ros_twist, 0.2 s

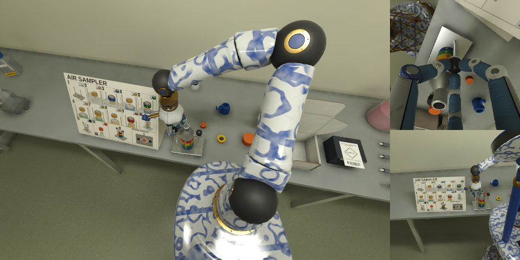R 380 192 163, 0 0 -100, 96 -29 0, 16, tips 0 -16 146, 13 7 146, -14 8 146. Base. Head -6 60. Camera 6 144 782, 50 -5 -87, -10 -99 0

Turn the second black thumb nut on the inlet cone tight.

twist: {linear: {x: 0.000, y: 0.004, z: 0.020}, angular: {x: 0.02, y: 0.00, z: 1.00}}
gripper: {position: 0.017}
thumb: {thumb_x: 0.000, thumb_y: 0.000, thumb_z: 0.000}
index: {index_x: 0.004, index_y: 0.000, index_z: 0.007}
middle: {middle_x: 0.000, middle_y: 0.000, middle_z: 0.000}
cmd_vel: {linear: {x: 0.000, y: 0.000}, angular: {z: 0.00}}
head: {pan: 0.00, tilt: 0.00}
